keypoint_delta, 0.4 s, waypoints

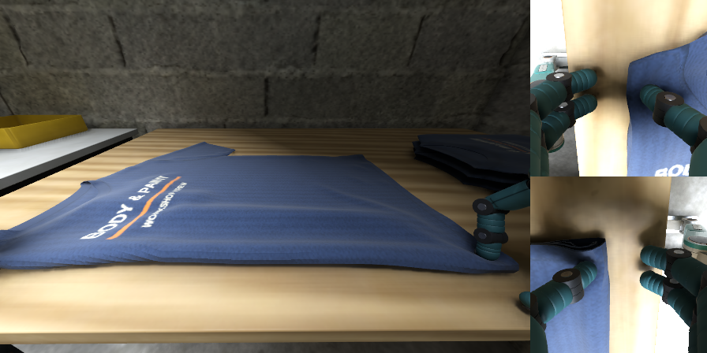R 265 174 117, -1 100 5, 1 5 -100, 34, tips 0 -26 145, 12 25 146, -12 25 146. L -345 174 117, 1 100 5, -1 -5 100, 34, tips 0 26 146, 12 -25 147, -12 -25 147. Base. Head 0 28. Camera 199, 0 47 88, 100 0 0

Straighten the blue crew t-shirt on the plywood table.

R500459508501500506501500493t500497500i500503500m500504500 L500458509500501506500501491t500504500i500496500m500497500 B500500500
